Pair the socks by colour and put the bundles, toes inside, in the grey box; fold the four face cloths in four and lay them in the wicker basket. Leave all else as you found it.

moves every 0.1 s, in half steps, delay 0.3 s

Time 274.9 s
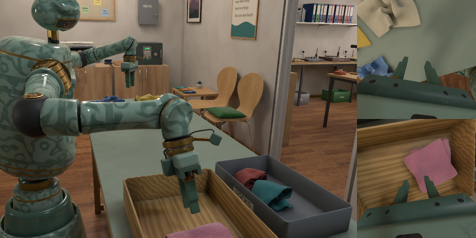C516 R508593413519595476527472408041e425542419 L437574675500600500471500404044e368540687

R508458497504500514500
R508460497503500512500
R505476497
R502492499
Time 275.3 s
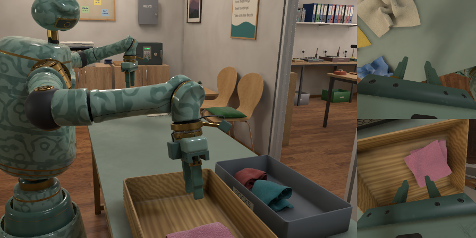C516 R510583413509597480530478407044e432538421 L437574675500600500471500404044e368540687

hold
hold
E507501
E526504
E556508
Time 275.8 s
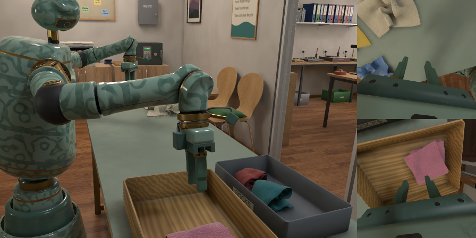C516 R510580412507598480530479407044e435536422 L437574675500600500471500404044e368540687

E588512
E617515
E638518
E649520
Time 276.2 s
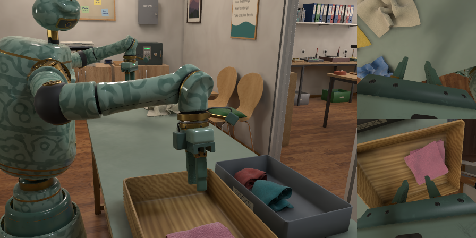C516 R510580412507598480530479407044e435536422 L437574675500600500471500404044e368540687

E649520
E639519
E617516
E588512
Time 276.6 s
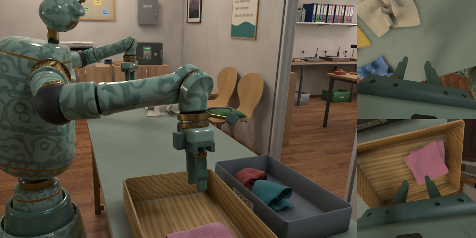C516 R510580412507598480530479407044e435536422 L437574675500600500471500404044e368540687

E553507
hold
hold
hold
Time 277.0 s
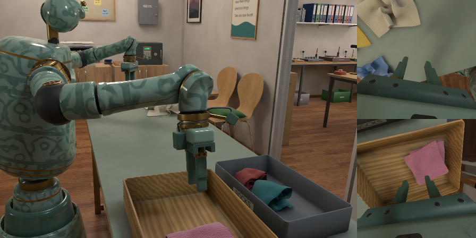C516 R510580412507598480530479407044e435536422 L437574675500600500471500404044e368540687

hold
hold
hold
R491484532503488503500 L513504503500512500500
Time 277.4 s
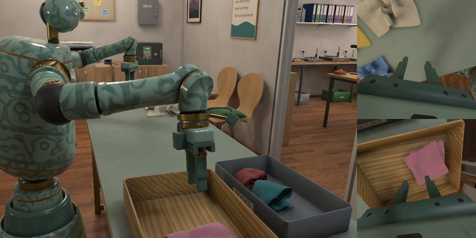C516 R510580412507598480530479407044e435536422 L437574675500600500471500404044e368540687

R482470567506476502500 L529510506500524500500
R479468580507472504500 L533514508500526500500
R479472580509472505500 L533514508500526500500
R479476580509472505500 L532512506501528498500e532522493
R479482580506474505500 L530512508501526498500
